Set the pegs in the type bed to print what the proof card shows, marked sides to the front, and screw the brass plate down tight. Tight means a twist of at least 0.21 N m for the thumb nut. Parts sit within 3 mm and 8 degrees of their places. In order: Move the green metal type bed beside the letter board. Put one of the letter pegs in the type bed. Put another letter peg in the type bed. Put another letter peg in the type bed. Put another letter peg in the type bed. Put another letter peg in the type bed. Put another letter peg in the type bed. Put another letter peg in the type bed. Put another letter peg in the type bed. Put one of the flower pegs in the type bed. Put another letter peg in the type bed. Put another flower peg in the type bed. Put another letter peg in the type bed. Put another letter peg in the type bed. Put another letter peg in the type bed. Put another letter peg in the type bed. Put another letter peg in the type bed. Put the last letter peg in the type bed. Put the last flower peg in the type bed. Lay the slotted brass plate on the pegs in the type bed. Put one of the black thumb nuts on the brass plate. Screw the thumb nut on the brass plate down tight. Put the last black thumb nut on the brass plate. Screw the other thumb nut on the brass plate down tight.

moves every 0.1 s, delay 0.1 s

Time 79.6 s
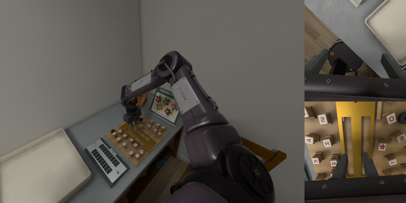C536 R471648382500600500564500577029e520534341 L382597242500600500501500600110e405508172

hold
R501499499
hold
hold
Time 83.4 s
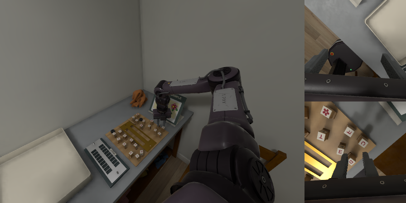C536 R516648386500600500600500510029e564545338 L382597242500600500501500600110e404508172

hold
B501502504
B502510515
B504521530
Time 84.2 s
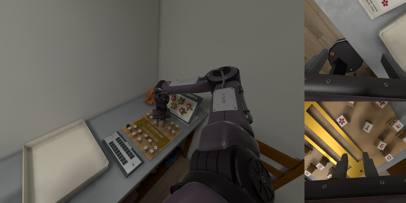C536 R515648385500600500599500510029e558545338 L381598241500600500501500600110e403508167

B508547569
B508544564
B507538557
B506531546
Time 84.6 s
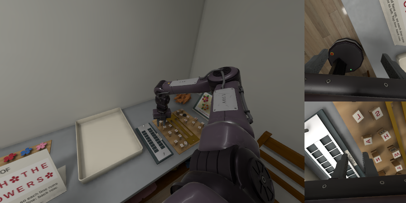C535 R517648386500600500600500510029e561545339 L382597242500600500501500600110e405508169

B504522532
B502511516
hold
hold
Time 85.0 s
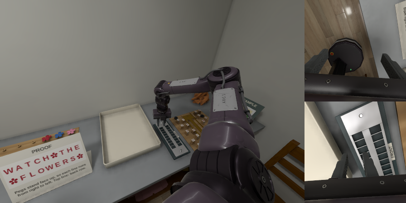C535 R517647387500600501600500510029e566545340 L383598243501600500501500600110e406508173

hold
hold
hold
hold
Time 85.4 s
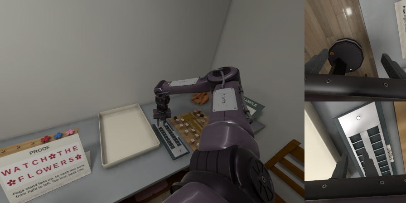C536 R516648386500600500600500510029e563545338 L382597242500600500501500600110e404508171

hold
hold
hold
hold
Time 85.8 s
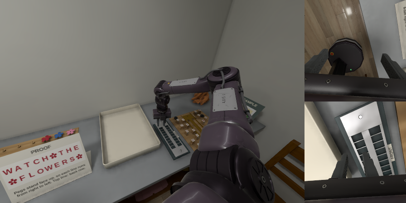C536 R516648386500600500600500510029e564545338 L382597242500600500501500600110e404508172

R503499498500502500500
R508498498500505500500
R520498498500512500500
R534498498500520500500
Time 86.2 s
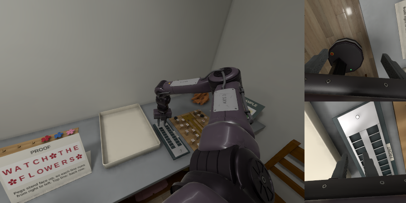C536 R519648386500600500600500504029e568547337 L382597242500600500501500600110e405508172

R547499498500529500500
R553499498500533500500
R546500497500528500500
R535500496500522499500e517525484
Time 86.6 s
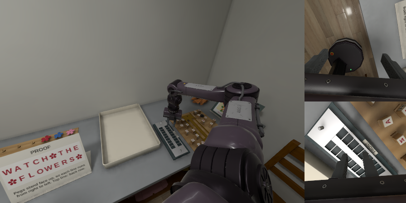C536 R536648386499600500594501467029e580559330 L382597242500600500501500600110e404508172

R530499497500519499500e511505490
R530499497500519499500e510497492
R540499498500525499500e513497487
R552500498500531499500e515498484
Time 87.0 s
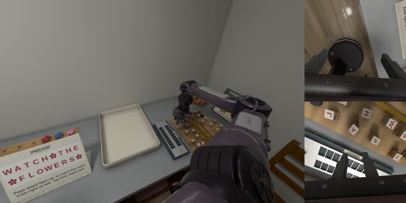C536 R552648385499600500576500436029e589566321 L382597242500600500501500600110e404508172

R551504498500531500500e513502484
R541509498500525500500e507509490
R525509499500516499500e503508493
R512507498500508499500e500506499
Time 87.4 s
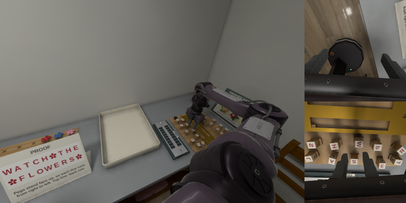C536 R572651384499600500544500410029e592569316 L381597242500600500501500600110e403508172

R504503499
hold
R500498498501500500500
hold
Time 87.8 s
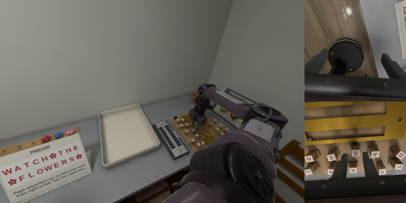C536 R574652384500600500540500408029e593570315 L381597242500600500501500600110e404508172

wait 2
R500499499
hold
R499499499
hold
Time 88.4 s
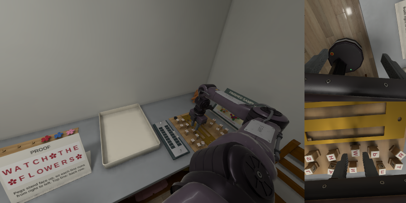C536 R574652384500600500540500408029e593570315 L381597242500600500501500600110e404508172

hold
hold
R500502498
R501506498
R501511498
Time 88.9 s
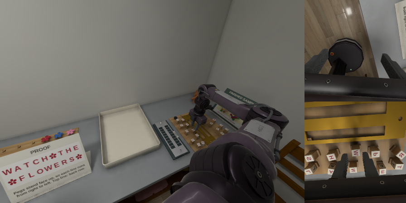C536 R574653384500600500540500408029e593570315 L381597242500600500501500600110e404508172

R500514498e497505503
R500513498e497505503
R500511499e497502504
R500508499e497502504
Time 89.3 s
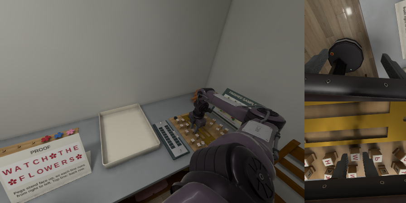C536 R574659384500600500540500408029e592572315 L381597242500600500501500600110e404508172

R500505499e498501503
hold
R500499498
hold
